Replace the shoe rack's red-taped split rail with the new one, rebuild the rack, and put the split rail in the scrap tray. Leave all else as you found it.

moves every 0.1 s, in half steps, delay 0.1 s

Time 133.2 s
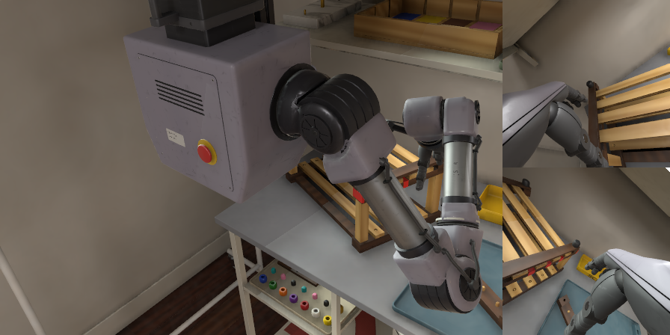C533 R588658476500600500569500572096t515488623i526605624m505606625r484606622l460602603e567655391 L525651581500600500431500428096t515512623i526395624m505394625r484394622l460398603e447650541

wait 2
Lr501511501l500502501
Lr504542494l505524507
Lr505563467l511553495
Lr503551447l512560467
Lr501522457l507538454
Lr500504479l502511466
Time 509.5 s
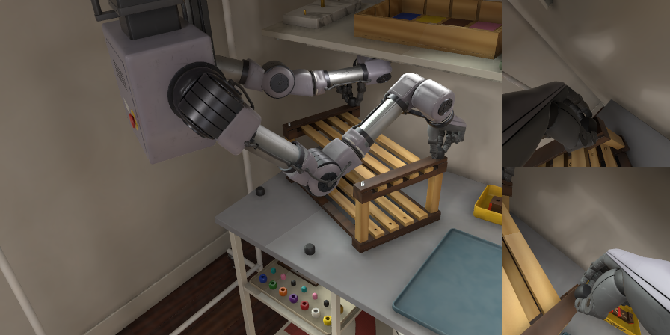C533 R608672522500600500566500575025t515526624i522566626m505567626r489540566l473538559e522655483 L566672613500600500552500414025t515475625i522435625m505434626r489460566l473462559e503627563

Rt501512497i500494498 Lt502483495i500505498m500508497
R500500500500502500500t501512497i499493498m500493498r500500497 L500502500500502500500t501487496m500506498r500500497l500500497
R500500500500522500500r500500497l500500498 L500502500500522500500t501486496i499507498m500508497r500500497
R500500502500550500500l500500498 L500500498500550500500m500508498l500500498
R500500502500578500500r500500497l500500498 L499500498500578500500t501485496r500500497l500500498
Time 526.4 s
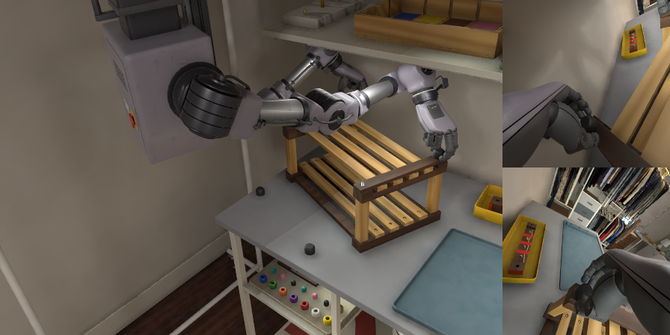C533 R608673522500600500532500405034t515522624i523571625m505571626r489540563l473538557e529628506 L565673613500600500400500499034t516478624i523429626m505429626r489459561l473462557e480656573

R500500502500474500500r500500502 L502500499500474500500l500500502
R500500502500444500500t500501500i500499500m500498500l500500501 L502500499500444500500t499498500i500502500m500502500
R497502497500426500500t500504500i500495500m500495500 L500502498500426500500t499495500i499506500m500505500
R499500498498426500500t500508500m500495500 L500500498500426500500t499495500m500506500
R500500500498448500500i500495500m500494500 L502500499500448500500t500495500i499506500m500506500
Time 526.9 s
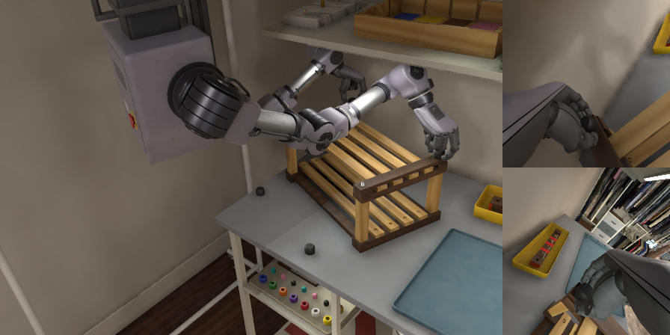C533 R608673522500600500567500426028t515525624i522568625m505568626r489540566l473538559e522640504 L566673613500600500409500459028t515475625i522432626m505432626r489460566l473463559e481657565

Rt500499500i499495500m500494500 L502500500502476500500t500495500i500501500m500501500
Rt500502499i500498499m500498499 L500500502t501497499i500503499m500503498
R498500500500502500500t501513496i500495498m500495497r500500498l500500499 L498500500500502500500t502487497i499507498m500507497r500500499l500500498
R498500500500526500500t502524493i499492497m500493496r500500497l500500497 L498500500500526500500t503479493i499512496m500512495r500500497
R500500502500556500500t502526492i499489497m500490496 L498500501500556500500t503476492i499513496m500513495l500500497
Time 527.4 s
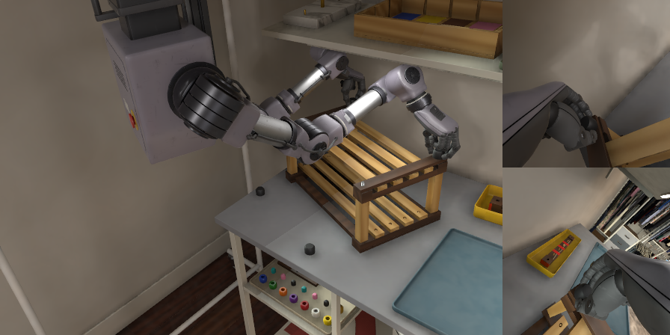C533 R608673522500600500577500436023t515527624i522565625m505565625r489540565l473538559e518645503 L566673612500600500415500447023t515472624i522434626m505434625r489460565l473463558e482656560

R501500502500574500500t503523493m500489496r500500497 L500500502500574500500t502477492i499514496m500513495r500500497
R502500500500576500500m500488495r500500497l500500498 L498498501500578500500t500478492i499514496r500500497l500500498
R501500496500552500500t508523493m500487495l500500498 L498498501500554500500t498478492i499511496l500500498
R499500496500524500500r500500497l500500498 Lr500500497l500500498
R497500497i499493498l500501498
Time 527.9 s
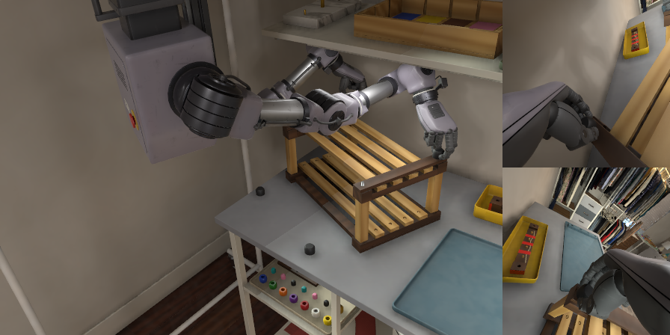C533 R609673523500600500533499406020t512529624i522562625m505566625r489540561l473538555e529628506 L566673613500600501400500498018t520470624i522437625m505436625r489460560l473463555e480656572

Lt495479493r500499497l500499498
Rt506519494i499494498m500489496r500501498l500500498 Lt495482494i499509498m500509497
Rt503508498i500497499m500495498r500500499l500499500 Lt498492498i500504499m500504499r500500499l500500499
Rt499500500i500500499m500501500r500500501l500499501 Lt501500500i500500499m500500499r500501502l500501501
Rt499500500i500501500 Lt500501500i500499500m500499500
Rt499500500m500501500
Rt500500499i500501500m500501500 Lt499501500i500499500m500499500
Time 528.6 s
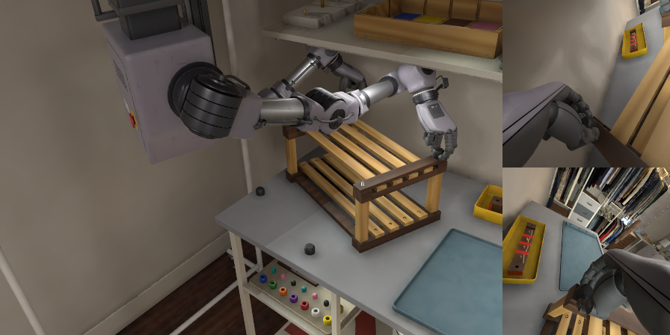C533 R609673522500600499532499405024t513527624i522564625m505567626r489540559l473538554e529627506 L566673613500600500400500498022t521471624i522435625m505434625r489460559l473463554e480656573

Rt500499500i500502500m500502500 Lt499502500i500498500m500498500
Rt501496500i500505500m500504500r500500501l500500501 Lt498505500i500495500m500495500r500500501l500500502
Rt502495500i501506500m500503500r500499504l500500503 Lt497505500i500495500r500500504l500500503
Rt502497500r500499505l500500504 Lt497504500m500498500r500500505l500500504
Ri500502500r500500505l500500504 Lt497501500r500500505l500500503
Ll500500502
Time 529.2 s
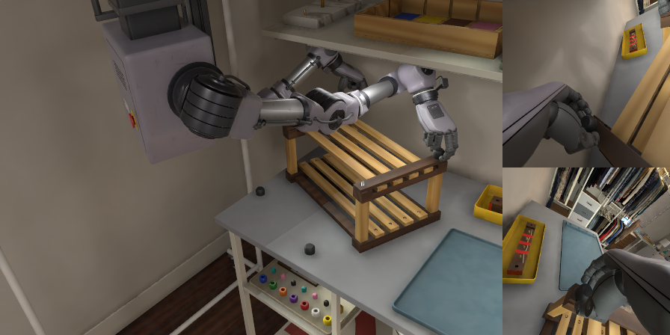C533 R608673522500600500532500405034t514522624i523571625m505571626r489539564l473538557e529627506 L566673613500600500400500498033t517477624i523430625m505429625r489460564l473463557e480656573

R500500502500498500500 L500500500500498500500
R500500502500474500500l500500501 L500500498500474500500t499500500r500500501l500500501
R500500502500444500500t500501500i500501500m500498499 L502500499500444500500t499499500m500501500
R497502497500426500500t500504500i500497500m500495499 L500502498500428500500t500496500i500504500m500505500
R499500498500424500500t500508500i499494500m500495500 L502500499500426500500t500495500i499507500m500505500
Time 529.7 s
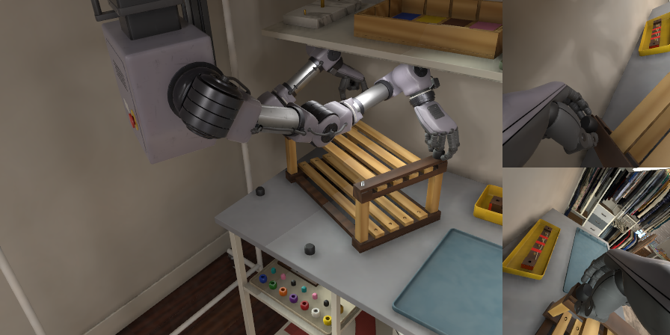C533 R608673523500600500556500417033t515523624i523571625m505570625r489540566l473538559e525635505 L566673612500600500404500473032t515476624i523429625m505430625r489460566l473463559e481657568

R498500500500448500500t500509500i499490500m500496500 L502500499500446500500m500505500
R500500500500478500500t500501500i500497500m500496500 Lt500496500i500499500m500501500
Rt500502500i500501500m500499500 L500500502502496500500t501494498i500502499m500504498r500500499
R500500500500502500500t501512496i500497498m500495498r500500499l500500498 Lt502485496i499507498m500508497r500500497l500500498
R500500500500526500500t502519494i499493498m500493497r500500497 L500500500500524500500t503477492i499512497m500512495
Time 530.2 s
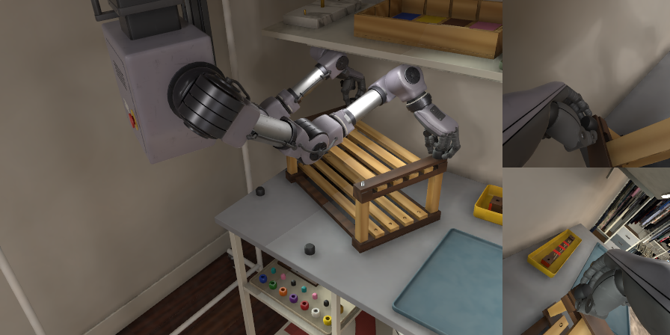C533 R608673522500600500579500438025t515526625i522567625m505566625r489540566l473538560e518645503 L566673612500600500417500445024t515472624i522433625m505434625r489460566l473463559e483656561

R502500500500556500500t501515496i500494499m500494498l500500497 L500500500500556500500r500500497l500500497
R502500500500574500500t502515495i499493498m500493497r500500497 L498498501500576500500t502478493i499513497m500511496r500500497
R502500500500576500500t505517495i499492498m500491497r500500497l500500498 L498498500500576500500t499479493i499513496l500500498
R502498499500554500500t508519494i499491497m500489496l500500498 L500498500500552500500t496480493i499514496r500500497l500500498
Rt510522493i499490497m500488495r500500497l500500498 L500498500498522500500t494481493l500500498
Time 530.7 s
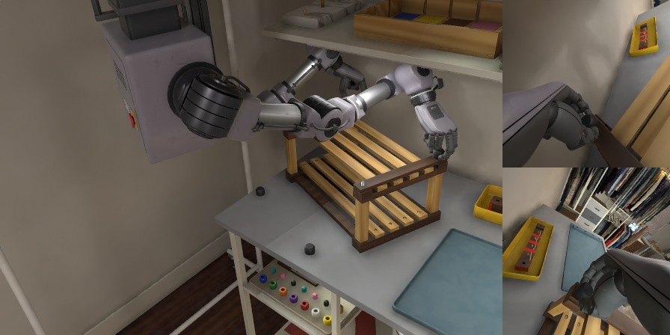C533 R608673523500600500537500407021t509529623i522565625m505566625r489540561l473538556e527632506 L566673613500600501400500493020t521469624i522433625m505435625r489460561l473463556e480656570

R500498498500506500500r500501497l500500498 L500498500498506500500t495480493i499511497r500499497l500499498
Rt505522493i499492498l500501498
Rr500501498l500501498 Lr500499498l500499498
Rt504518494i499493498m500490496 Lt496482494i499509497m500510496
Rt502508498i500497499m500496498l500499500 Lt498493498i500504499m500504499l500500499
Rt500499500i500500499m500499500r500500501l500499501 Lt500501500i500499500m500499500r500500501l500500501
Ri500501500m500501500
L500500500i500499500
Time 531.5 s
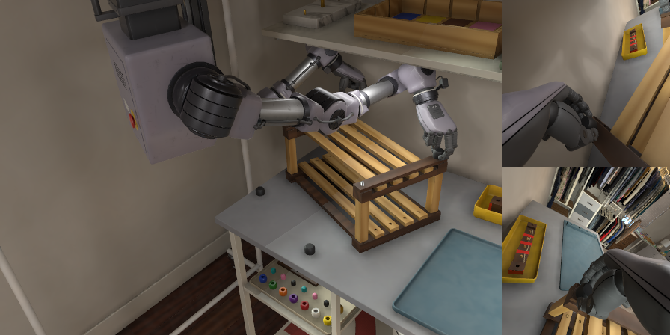C533 R609673522500600500532500405023t514528624i522565624m505567625r488541557l473538553e529627506 L566673613500600500400500498022t519472624i522435625m505434625r488459557l473462553e480656573

Rt500500499i500501500m500501500 Lt500500499i500499500m500499500
Rt500499500i500502500m500502500 Lt500502500i500498500m500498500
Rt500495500i501506500m500505500r500499502l500500502 Lt500504500i500496500m500495500
Rt501494501i501506501m500504500r500499505l500500504 Lt500504500m500496500
Rr500499506l500500504 Lt499503500m500498500r500501502l500501502
Rt501498500i500501500r500500505l500500503 Lt498501500i500499500r500501505l500501504
Rr500500503l500500502 Lt497501500i500499500r500501506l500501505
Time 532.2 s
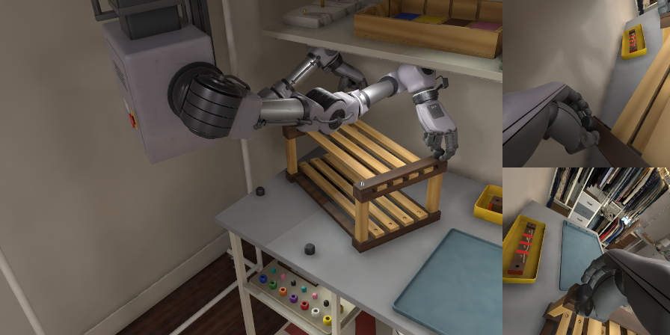C533 R609673522500600500532500405035t515522624i523572625m505572625r489540562l473538557e529627506 L566673613500600500400500499031t519476624i523430625m505429625r488459558l473462554e480656573

Rr500500502l500500502 L500500500500498500500r500500505
L500500500500474500500r500500503l500500502
L500500500500444500500i500501500m500501500r500500502l500500501
L500502498500426500500t499497501i500504500m500505500
L502500499500424500500t499493501i500505500m500505500
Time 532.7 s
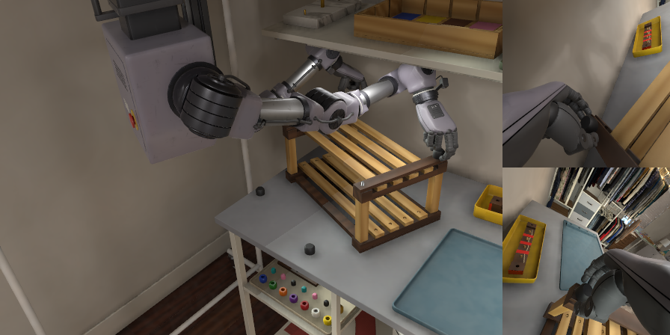C533 R608673522500600500532500405036t515521624i523572625m505572625r489540566l473538560e529627506 L566673613500600500402500479032t516477624i523430625m505429625r489460565l473463559e481657568

R500500500 L502500499502448500500t500491500i500504500m500505500
Lt500495500i500505500m500500499
Lt501496499i500501500m500502499
L500500500500502500500t502487496i500505498m500507497r500500498l500499499
L500500500500526500500t503478493i499510497m500511497r500500497l500500497
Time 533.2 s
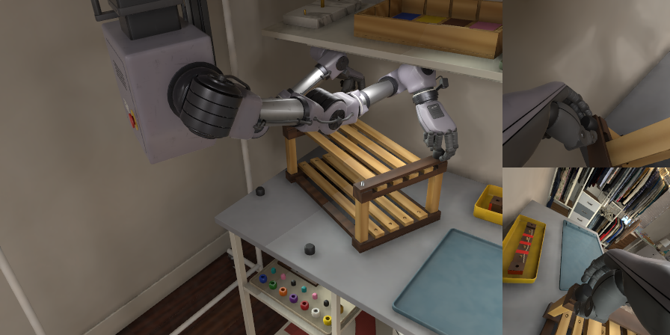C533 R608673522500600500532500405036t515521624i523572625m505572625r489540566l473538560e529627506 L566673612500600500417500445024t514473625i522434626m505433625r489460566l473463559e483656560

L500500502500556500500t503475491i499512496m500512496
L500498502500572500500r500500497l500500498
L498498500500574500500t500476492i499513496r500500497l500500498
L498498500498554500500t497477492i499514496m500509496l500500498
L500498498498524500500t495478492i499516495r500500497l500500498
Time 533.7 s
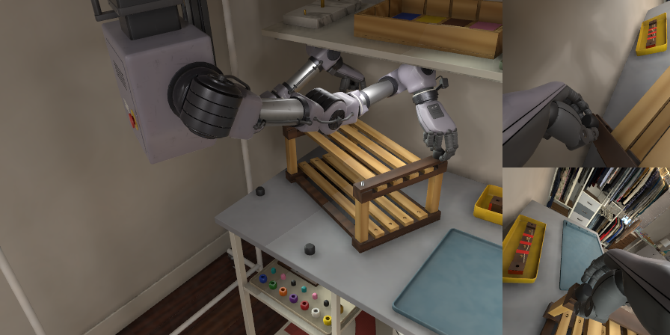C533 R608673522500600500532500405036t515521624i523572625m505572625r489540566l473538560e529627506 L566673613500600501401500488020t520470624i522432625m505437625r489460561l473462556e480656570

hold
Lt494479492r500499497l500499498
Rt500499500i500502500m500502500 Lt495482494i499514496m500508497
Lt497492498i500506499m500503499r500500499l500500499
Rt500499500 Lt501500500i500499500m500499500r500501502l500501501
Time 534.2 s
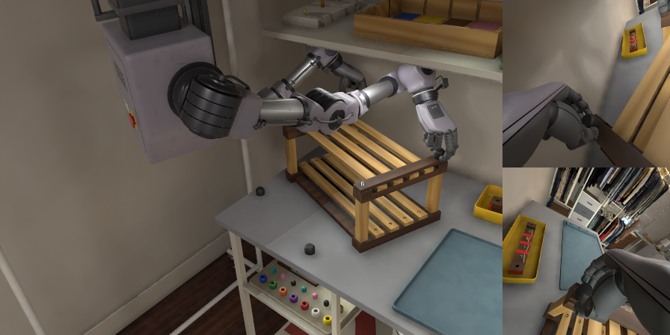C533 R608673522500600500532500405037t515521624i523573625m505573625r489540566l473538560e529627506 L566673613500600500400500498020t520469624i522432625m505437625r488459557l473462553e480656573

Lt500501500
L499500498i500499500m500499500
Lt500501500m500499500
Lt500502500i500498500m500498500
Lt499507500i501495500m500493500r500500501l500500502
Lt497508500i501494500m500491500r500500504l500500504
Lt496506500i500497500m500493500r500500505l500500504
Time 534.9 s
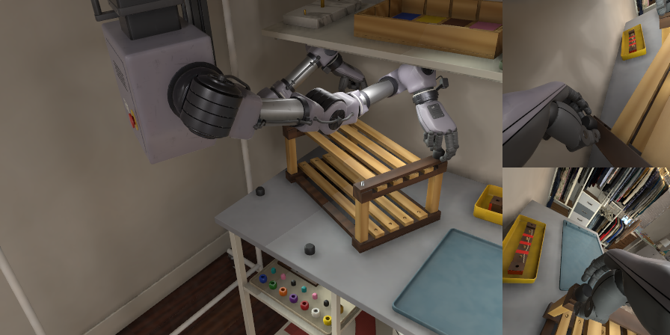C533 R608673522500600500532500405039t515520624i523574625m505574625r489540566l473538560e529627506 L566673612500600500400500499032t520476624i523427626m505430625r489460560l473463555e480656573

Li500501500m500498500r500500505l500500503
Lt498501500l500500502
hold
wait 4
R500496500498500500500 L500496500500500498500t499500500
R500494500496498499500 L500492500499500494500
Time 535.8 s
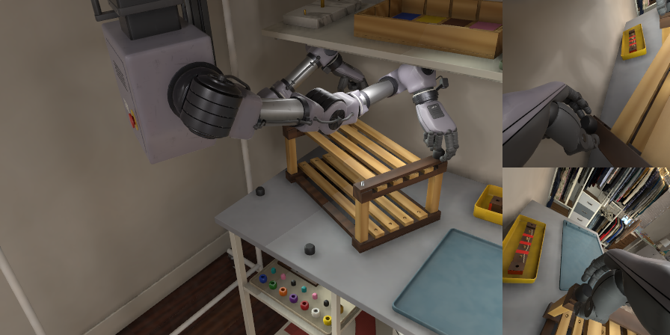C533 R608673522500600500532500405039t515520624i523574625m505574625r489540566l473538560e529627506 L566673612500600500400500499039t516480624i523426626m505426625r489460566l473463559e480656573

R500484502489494495500 L498484501499500485500
R497474503481490493500 L496474501502500476500
R497470505478488490500 L494470501501500471500
R497470503478488490500 L496472499500500473500
R497476503480488491500 L496476499499500479500
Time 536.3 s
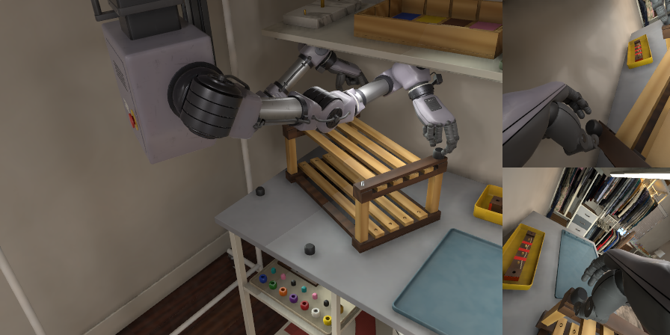C533 R608668522505599488538487408039t515520624i523574625m505574625r489540566l473538560e527627508 L565668612516599501401516499039t515480624i523426626m505426625r489460566l473463559e475660573

R500482502485490494500 L498482500500500484500
R500490502491494496500 L498490500500500490500
L500496500
R500500500
hold
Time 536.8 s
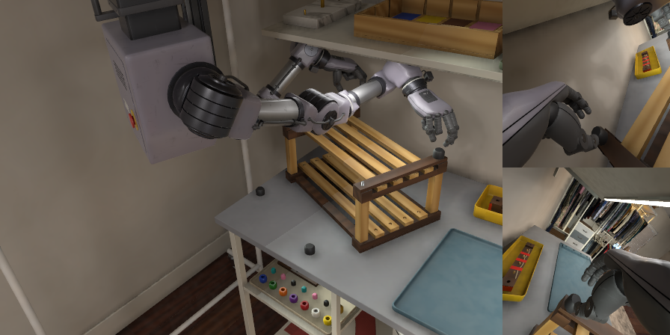C533 R608664523511597477543474414039t515520624i523574625m505574625r489540566l473538560e525629510 L565664612528596501404528499039t515480624i523426626m505426625r489460566l473463559e471663573

hold
B499500500
B494500500
B484500500
B470500500
B458501501
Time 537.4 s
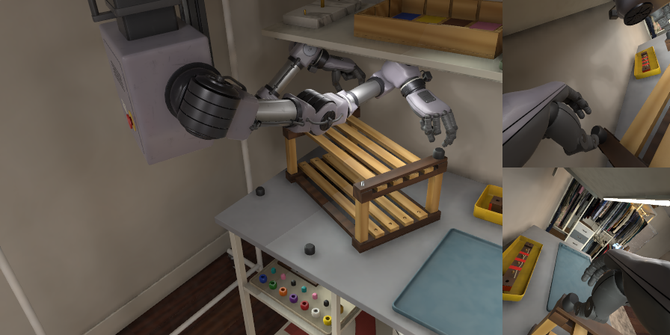C533 R606663522512597477543474414039t515520624i523574625m505574625r489540566l473538560e522629508 L563663611528596501404528499039t515480624i523426626m505426625r489460566l473463559e468663572

B447501501
B441501501
B438500501
B436500501
B440501501
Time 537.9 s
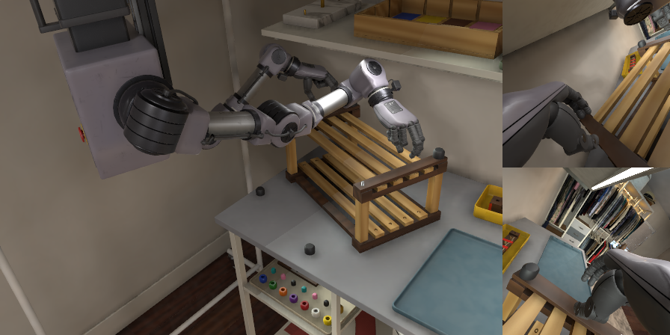C533 R580663510512597477543474414039t515520624i523574625m505574625r489540566l473538560e497629497 L537663600528596501404528499039t515480624i523426626m505426625r489460566l473463559e443663561

L501498502500500498500 B445501501
B453501501
R502498500 B464500500
L504496501 B476500500
hold
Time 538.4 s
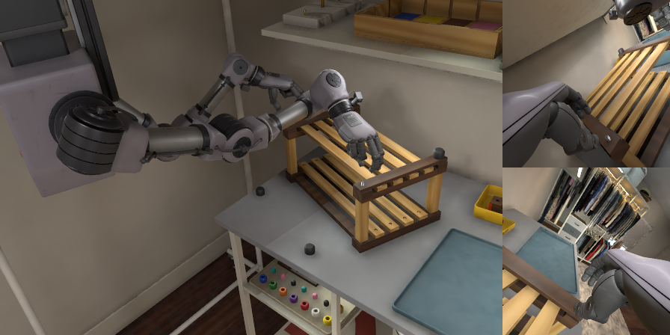C533 R555664499512597477544474414039t515520624i523574625m505574625r489540566l473538560e472629486 L511664589529596501404529498039t515480624i523426626m505426625r489460566l473463559e417663550

hold
hold
hold
hold
hold
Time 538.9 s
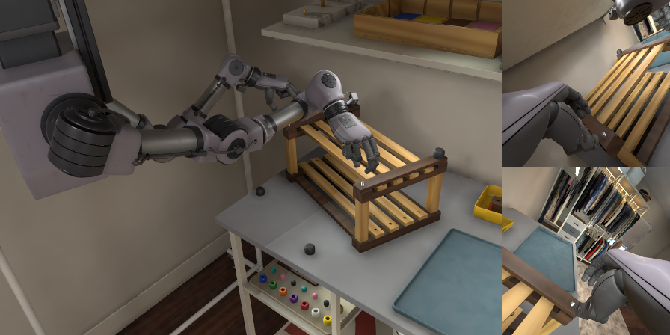C533 R553664499512597477544474414039t515520624i523574625m505574625r489540566l473538560e470629485 L510664588529596501404529498039t515480624i523426626m505426625r489460566l473463559e415663549

R501500496500494500500 L495502495
R502502490502486500500 L486506488
R503504480501478502500 L474512479
R505502472501470502500 L465516473
R506502468503464503500 L461520468500502502500
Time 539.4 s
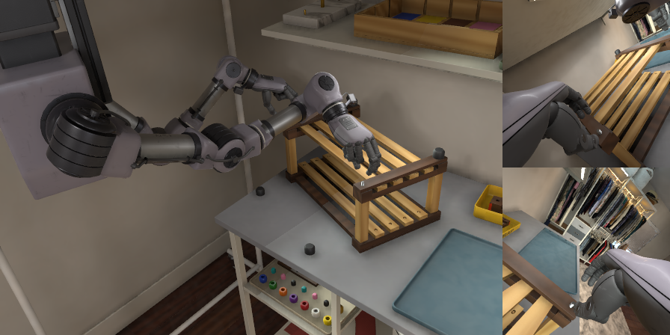C533 R554664497513597479552476418039t515520624i523574625m505574625r489540566l473538560e467635483 L507665586529596501404529498039t515480624i523426626m505426625r489460566l473463559e413665546

R506502467503462503500 L462520470499502504500
R508502467501462502500 L465524475500500508500
R506504467501462502500 L466530479500498510500
R508504469503462503500 L469536484499500512500
R506504468503462503500 L472542487499500514500
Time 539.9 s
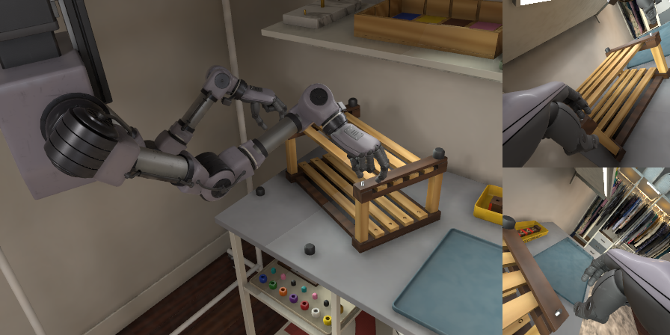C533 R555665488516598487577479440039t515520624i523574625m505574625r489540566l473538560e459650476 L497671579524597501403524498039t515480624i523426626m505426625r489460566l473463559e406670538

R503506472503462503500 L480546489499498512500
R496510476501462502500 L484548490500498510500
R485518484501462502500 L486552490500500508500
R478526490501462504500 L486554490501500506500
R473528493501464504500 L486554488501500506500
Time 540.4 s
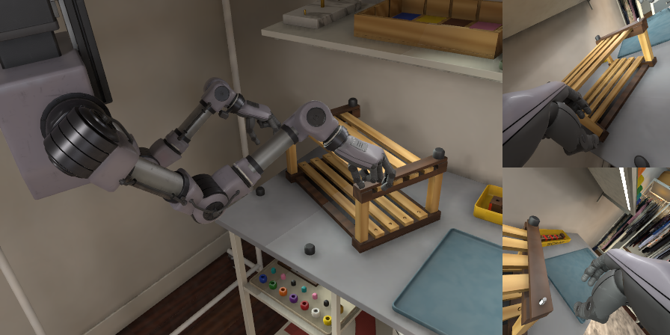C533 R555667482516599495594483471039t515520624i523574625m505574625r489540566l473538560e455659468 L491683576515599500401515498039t515480624i523426626m505426625r489460566l473463559e401673534

R470530495499464504500 L486552488501500506500
R467530498499464504500 L488550491501498506500
R467532498501462504500 L488552491500498508500
R468530496501462504500 L486554488500500508500
R470530495499464504500 L486554488501500506500
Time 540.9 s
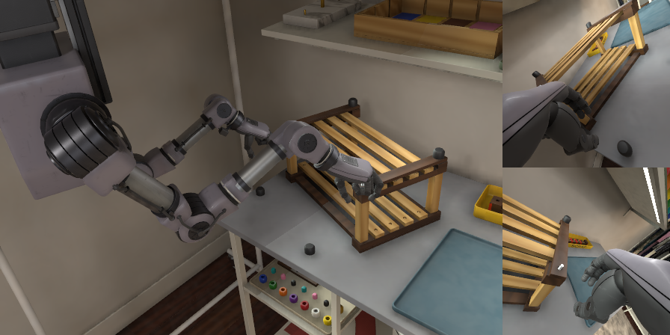C533 R547675481513599500599487504039t515520624i523574625m505574625r489540566l473538560e446666461 L487698573508600500400508497039t515480624i523426626m505426625r489460566l473463559e397674529

R468532496499464506500 L488552491501498506500
R467532498499464506500 L488552489501498506500
R470530497497464503500 L488550489501500506500
R470530497497464503500 L490548491
R467534498499462504500 L493540494500500502500
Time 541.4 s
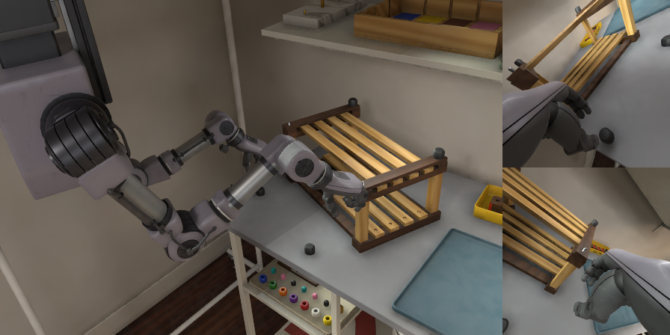C533 R538683480509600502592490537039t515520624i523574625m505574625r489540566l473538560e441672452 L483712570502600500400502496039t515480624i523426626m505426625r489460566l473463559e393676526

R468536504499462504500 L497526497500500502500
R468544515499464504500 L498514500
R467550525497464505500
R466556531497462505500
R465560535497462503500
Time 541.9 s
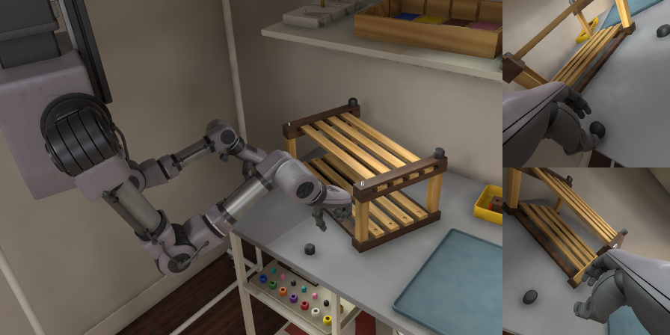C533 R529694483505600502574495567039t515520624i523574625m505574625r489540566l473538560e437675446 L482718569500600500400500496039t515480624i523426626m505426625r489460566l473463559e392676525

R462560536499462504500
R462558536499462504500
R467558535499464504500
R470556532497468503500
R476546523498476501500
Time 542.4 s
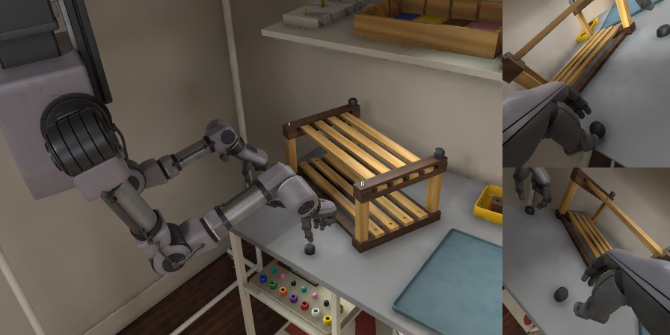C533 R519710492501600501547498588039t515520624i523574625m505574625r489540566l473538560e434675447 L482718569500600500400500496039t515480624i523426626m505426625r489460566l473463559e392676525

R486532513500486502500
R495520505500492502500
R500508502500498500500
hold
hold
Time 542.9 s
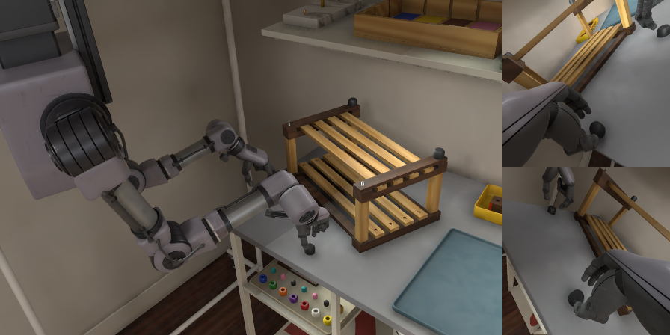C533 R516718496500600500535500594039t515520624i523574625m505574625r489540566l473538560e434675449 L482718569501600500400501496039t515480624i523426626m505426625r489460566l473463559e392676525

hold
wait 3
R501500502
hold
hold
hold
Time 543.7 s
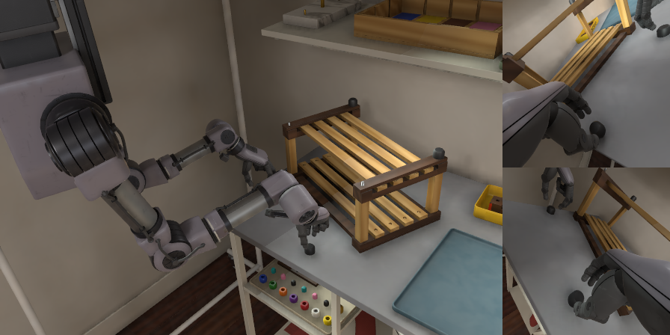C533 R516718496500600500535500594039t515520624i523574625m505574625r489540566l473538560e434675449 L482718569501600500400501496039t515480624i523426626m505426625r489460566l473463559e392676525

R500508498 L498508500
R500516498 L498516500
R500524498 L499524498
R500526498 L499526498
R500526498 L498526500
R500522500t500501500i500499500m500498500 L498522500t500498500i500503500m500502500
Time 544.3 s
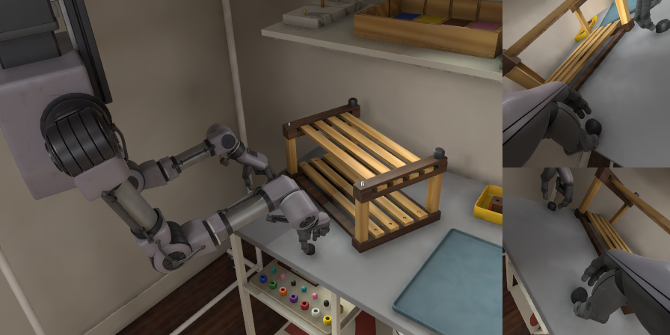C533 R516723496500600500535500594039t515520624i523574625m505574625r489540566l473538560e434675448 L482723569500600500400500496039t515480624i523426626m505426625r489460566l473463559e391676525

R500516502t500505500i500496500m500494500 L500516500t500495500i499507500m500505500
Rt500508500i499493500m500491500 Lt500491500i499510500m500509500
R500502500t500511500i499490500m500490500 L502502500t500489500i499507500m500510500
Rt500506500i499491500m500494499 Lt500496500i499506500m500505500
Rt500498500i500496500m500500499 L500500500t501496499i500505499m500502499
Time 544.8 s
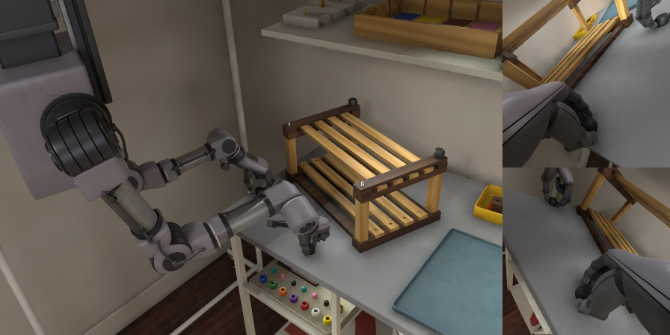C533 R516726496500600500535500594025t515527624i522567625m505566626r489540566l473538560e434675448 L482726569500600500400500496024t515473625i522434626m505434626r489460566l473463559e391676525

Rt501505498i500499499m500496498 Lt502485495i499510497m500507497r500500498l500499499
Rt502518495i500495498m500491497r500500498l500500498 Lt503474491i499514495m500511495r500500497l500500497
Rt503528491i499490497m500487496r500500497 Lt503471489i499515494m500512494
R500500500t503528490i499488496m500486494l500500497 Lt503471489i499517494m500513494r500500497l500500498
Rt502527490m500485494r500500497 Lm500513495r500500497l500500498
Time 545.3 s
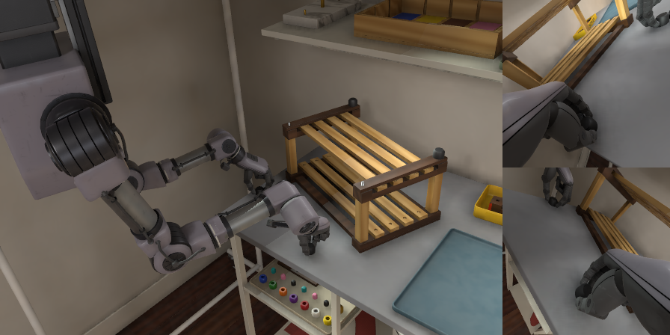C533 R516726496500600500535500594020t515529624i522564625m505565625r489540564l473538558e434675448 L482726569500600500400500496021t515472624i522436626m505435625r489460563l473463557e391676525

Ri499487496m500484493r500500497l500500498 Ll500500498
Rl500500498 Lr500499497l500500498
Ri499488496r500500497l500500498
L502500500r500499497l500499498
Rr500501497l500501498
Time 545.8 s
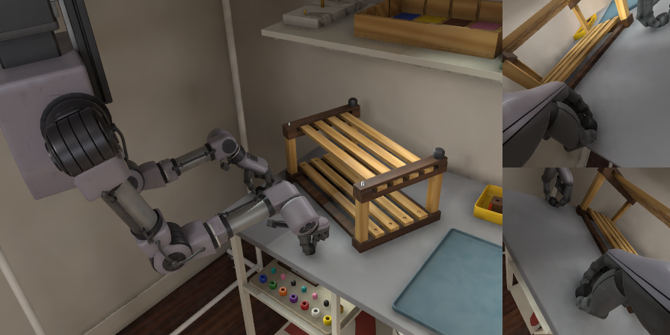C533 R516726496500600500535500594020t515530624i522563625m505565625r489540560l473538555e434675448 L482726569500600500400501496021t514471624i522436626m505435625r488459559l473462554e391676525

hold
Lt504472490r500499499l500499499
Rr500501499l500501498
R500496500 L500496500
R500492500 L500490500r500499499l500499499
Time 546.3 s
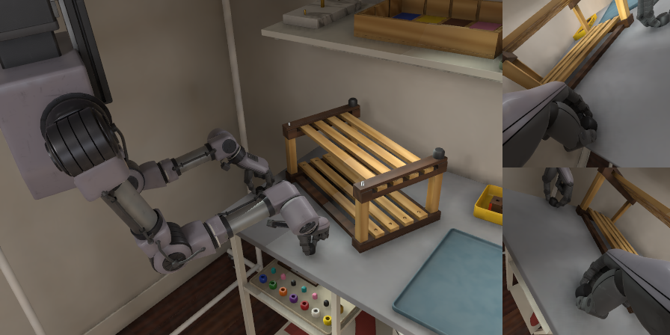C533 R516726496500600500535500594020t515530624i522563625m505565625r488542557l473539552e434675448 L482726569500600500400501496021t514471624i522436626m505435625r488458556l472461552e391676526

R500482500 L500482500
R500472500 L500472500
R502464500 L500462502500498500500
R504462501500498500500 L503454505500496500500
R506458501 L509444513500490500500
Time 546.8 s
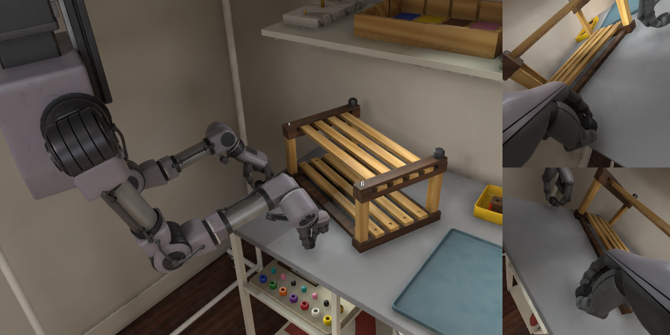C533 R516719496500600500535500594020t515530624i522563625m505565625r488542556l472539551e434675448 L482719569501600500400501495021t514471624i522436626m505435625r488457555l472460551e391676525

R512454501500496500500 L515426522502482500500
R518452500500494500500 L521412532502476500500
R521450499500494500500 L524404537502472500500
R520448501500494502500 L525400539501472502500
R522448501500492502500 L525398539500470502500
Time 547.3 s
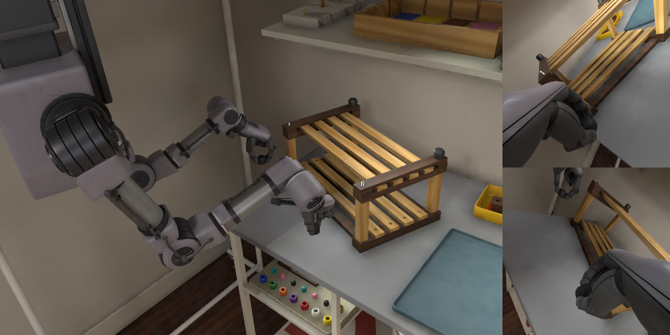C533 R520707496500600500531500595020t515530624i522563625m505565625r488542556l472539551e439673449 L487697577500600502403501476021t514471624i522436626m505435625r488457555l472460551e400673526

R524448502500492500500 L527398540502470500500
R522448501500492500500 L525400539502470500500
R520448501500494500500 L524408537502468500500
R520450501500494500500 L525418533500468500500
R520450501500492500500 L522438526500466500500
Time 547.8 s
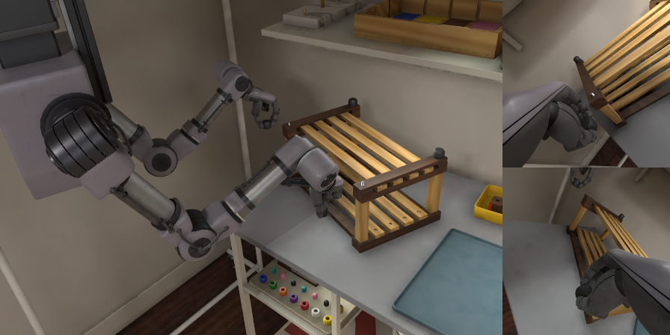C533 R526693496500600500525500597020t515530624i522563625m505565625r488542556l472539551e449669451 L493671587499600502414501449021t514471624i522436626m505435625r488457555l472460551e416665532

R522448501500492500500 L520460519499466498500
R522448501500494500500 L517476513499464498500
R520450501500494502500 L516482510499462498500
R520448501500492502500 L516482510499462498500
R522448501500492500500 L518482511499464498500
